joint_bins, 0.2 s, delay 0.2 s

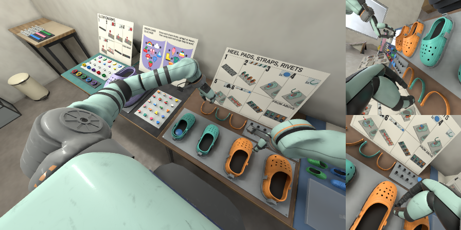R joints 88 53 -94 127 87 -93 142, 384 -112 128, -25 8 -96, 93 -26 -26, 1, tips 13 29 105, 14 50 106, 5 37 55. L joints 45 48 -38 95 106 -74 -44, 508 144 121, 33 -6 -94, 12 99 -3, 10, tips 13 -23 104, 13 -54 105, 5 -37 62. Torso joints 291. Base. Camera 94 43 595, 43 35 -83, 57 -82 -5

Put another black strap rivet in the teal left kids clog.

119 112 138 121 110 144 131 0 128 128 128 128 128 128 128 128 128 133 107 121 125 102 135 136 33 128 128 128 128 128 128 128 128 128 128 128 128 128
